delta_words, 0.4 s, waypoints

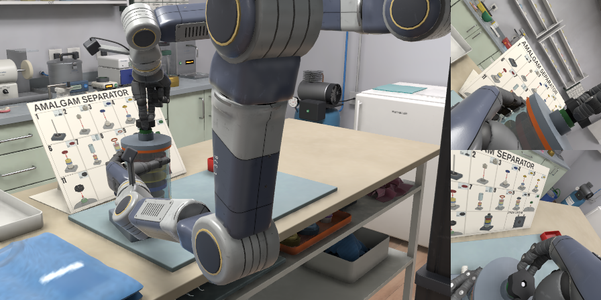R -176 255 1114, 0 100 0, -1 0 100, 35, tips 12 21 124, 26 71 125, 6 71 126, -10 43 56, -22 42 51. L -184 337 1096, 39 -11 92, 92 0 -39, 96, tips 15 10 124, 21 -101 126, 4 -101 125, -12 -100 121, -28 -98 106. Base. Camera 515, 0 28 96, 100 0 0

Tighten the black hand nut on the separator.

R right 1 up 7 ccw 1 open 19t502487500i499514500m500513500r500498504l500499502 L left 3 near 9 tipaway 0 open 1t500512494i500487493m500486495r500484495l500487492 B500500500
